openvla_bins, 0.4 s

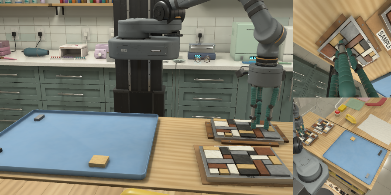R 376 87 966, 1 95 30, -13 29 -95, 31. Base. Camera 406, 0 -95 -30

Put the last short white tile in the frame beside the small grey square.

128 128 128 126 127 130 92 128 128 128
